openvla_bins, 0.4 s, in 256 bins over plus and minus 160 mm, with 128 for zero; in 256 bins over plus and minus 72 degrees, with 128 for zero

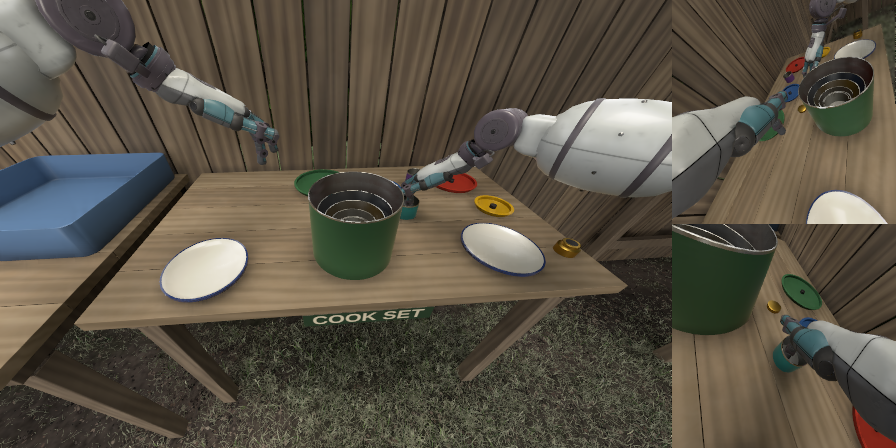R 272 -46 658, 9 82 57, -75 -32 58, 0, tips 73 128 91, 30 109 155, 5 154 150. L -211 -129 470, -1 77 63, -72 44 -54, 0, tips 73 -128 91, 30 -112 155, 6 -160 147. Base. Head -4 39. Camera 436, 0 -78 -63

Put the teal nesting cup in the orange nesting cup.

124 105 104 128 128 128 0 128 128 128 128 128 128 130 130 127 128 128 128 128 128 128 0 128 128 128 128 128 128 128 128 128 128 128 128 128 128
